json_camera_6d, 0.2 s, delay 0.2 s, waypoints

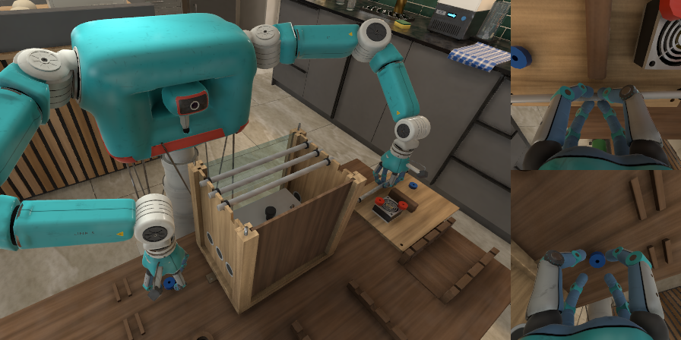R -198 248 660, -7 75 66, -76 -47 45, 42, tips 0 -28 123, 27 0 123, 0 28 123, -27 0 123. L 430 43 958, -8 75 66, -18 64 -75, 12, tips 0 13 120, 14 0 122, 0 -12 121, -12 0 121. Base. Camera 650, 7 -75 -66
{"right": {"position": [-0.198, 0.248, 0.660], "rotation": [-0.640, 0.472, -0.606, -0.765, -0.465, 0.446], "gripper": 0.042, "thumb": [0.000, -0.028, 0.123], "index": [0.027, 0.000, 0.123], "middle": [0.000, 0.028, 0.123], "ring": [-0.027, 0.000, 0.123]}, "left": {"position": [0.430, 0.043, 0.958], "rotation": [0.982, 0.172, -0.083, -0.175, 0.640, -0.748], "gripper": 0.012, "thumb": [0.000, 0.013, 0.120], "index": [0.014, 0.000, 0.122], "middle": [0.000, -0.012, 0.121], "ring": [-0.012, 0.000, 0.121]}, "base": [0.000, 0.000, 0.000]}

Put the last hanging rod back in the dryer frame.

{"right": {"position": [-0.199, 0.248, 0.659], "rotation": [-0.642, 0.469, -0.606, -0.763, -0.470, 0.444], "gripper": 0.042, "thumb": [0.000, -0.027, 0.123], "index": [0.027, 0.000, 0.123], "middle": [0.000, 0.028, 0.123], "ring": [-0.027, 0.000, 0.123]}, "left": {"position": [0.431, 0.030, 0.947], "rotation": [0.982, 0.172, -0.082, -0.175, 0.640, -0.748], "gripper": 0.000, "thumb": [0.000, 0.003, 0.115], "index": [-0.007, 0.000, 0.109], "middle": [0.000, 0.006, 0.111], "ring": [0.006, 0.000, 0.110]}, "base": [0.001, 0.000, 0.000]}
